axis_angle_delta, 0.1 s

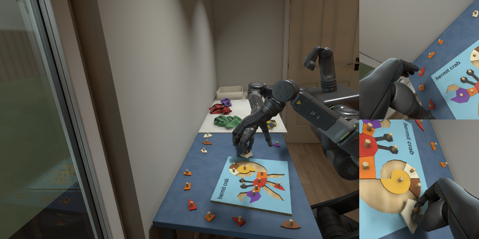R 445 82 71, 1 -14 -99, 75 65 -8, 1, tips 15 34 124, 16 55 125, 6 45 63, -10 43 56, -22 42 51. L 420 420 282, 0 0 -100, -98 19 0, 96, tips 15 12 123, 21 -106 124, 4 -106 125, -13 -107 122, -28 -104 102. Base. Camera 441 1207 639, 29 -91 -30, -96 -27 -11

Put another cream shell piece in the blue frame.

right position: 1.7 1.7 -0.3; rotation: -0.08 -0.02 -1.00 16.6; gripper: 0.0; thumb: 0.1 1.4 -0.5; index: 0.2 -1.3 -0.5; middle: 0.0 0.0 0.0; ring: 0.0 0.0 0.0; little: 0.0 0.0 0.0
left position: 0.0 0.0 0.0; rotation: -1.00 -0.06 -0.02 0.2
base: 0.0 0.0 0.0
